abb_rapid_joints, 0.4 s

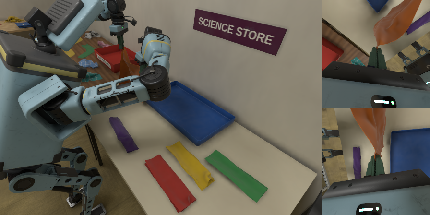R joints 136 39 -88 95 119 -89 -36, 500 -135 270, -10 32 -94, 99 10 -7, 2. L joints 147 17 -88 79 114 -104 3, 507 63 349, 1 0 -100, -89 -46 -1, 2. Torso joints 368. Base. Camera -14 -845 714, 54 58 -62, 74 -67 2
T_ROB_R: MoveAbsJ [136.4,39.1,-87.7,95.1,118.8,-88.7,-35.9], vmax, fine, tool0;
T_ROB_R: g_MoveTo 1.9;
T_ROB_L: MoveAbsJ [147.5,17.0,-88.3,79.4,114.4,-103.8,3.2], vmax, fine, tool0;
T_ROB_L: g_MoveTo 1.8;
Set_torso [368.1];
Set_base [0.0,0.0,0.0];

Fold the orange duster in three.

T_ROB_R: MoveAbsJ [140.5,38.3,-90.0,95.4,114.7,-94.1,-30.8], vmax, fine, tool0;
T_ROB_R: g_MoveTo 2.9;
T_ROB_L: MoveAbsJ [143.4,16.0,-87.0,80.1,110.9,-102.6,-10.8], vmax, fine, tool0;
T_ROB_L: g_MoveTo 2.9;
Set_base [0.0,-0.1,0.0];
